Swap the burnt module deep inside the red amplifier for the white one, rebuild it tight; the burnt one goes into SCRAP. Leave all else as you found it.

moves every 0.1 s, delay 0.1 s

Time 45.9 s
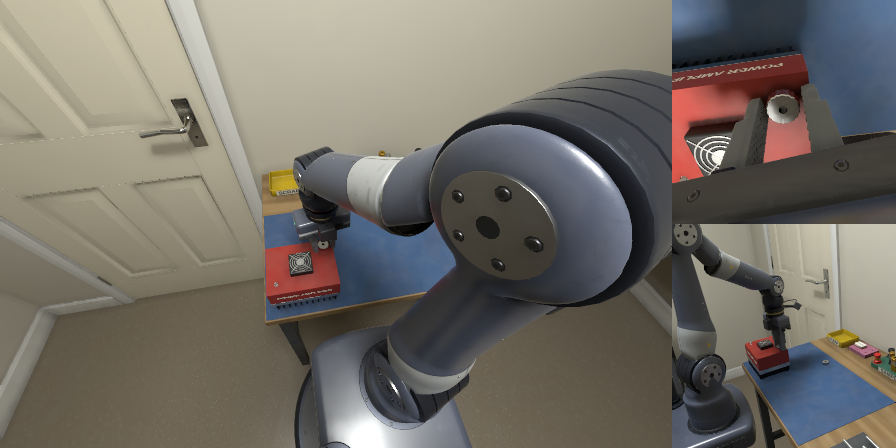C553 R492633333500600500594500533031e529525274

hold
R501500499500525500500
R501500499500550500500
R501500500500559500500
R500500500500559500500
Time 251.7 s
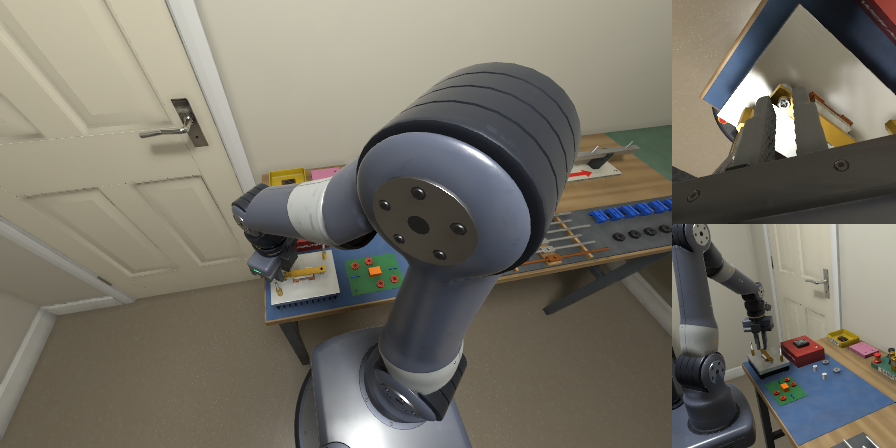C553 R469642319500600500542500591018e519527279

R501499500
hold
hold
R500500500500477500500
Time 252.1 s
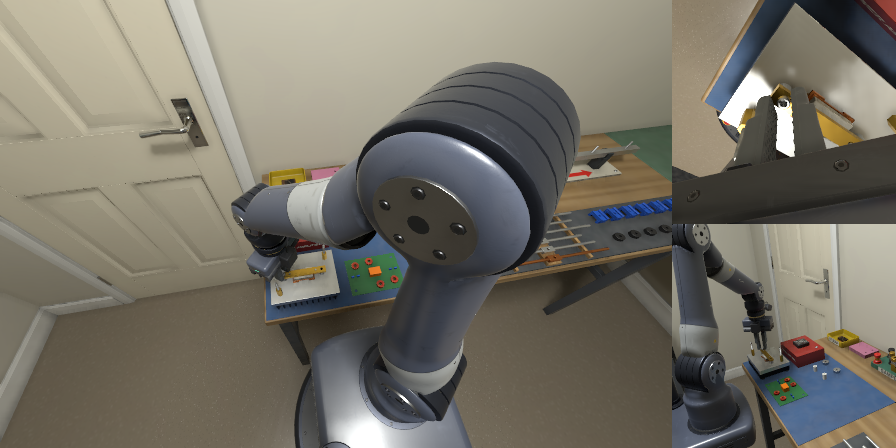C553 R469641319500600500544500590015e519527279

R500500500500453500500
R501500500500445500500
R501500500500445500500
R501499500500444500500
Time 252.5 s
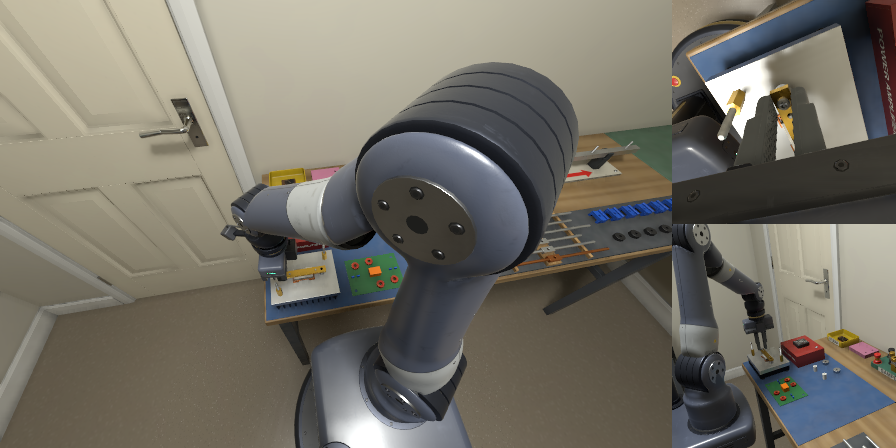C553 R468642319500600500480500598015e519527279

R501499500500444500500
R501500500500445500500
R501500500500445500500
R501500500500444499500
